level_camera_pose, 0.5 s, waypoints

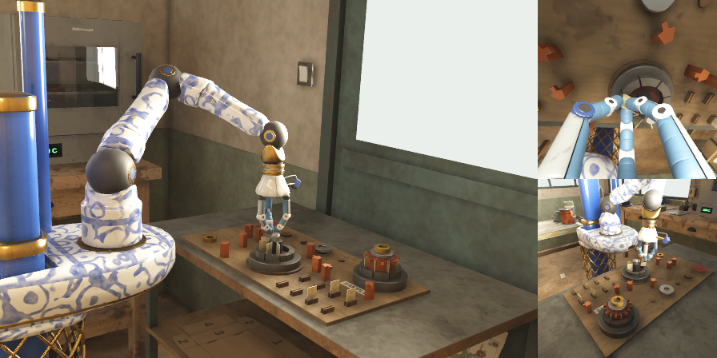R 30 489 1520, 3 100 -8, 23 -9 -97, 3, tips 0 -16 147, 6 2 145, -6 2 145. Base. Camera 583, 1 23 97, 100 -5 0
R507622630503600492523491403003t500500500i500500500m500500500 B500500500

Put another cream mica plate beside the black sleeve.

R508623630503600491524491403008t500501499i482497490m518497490
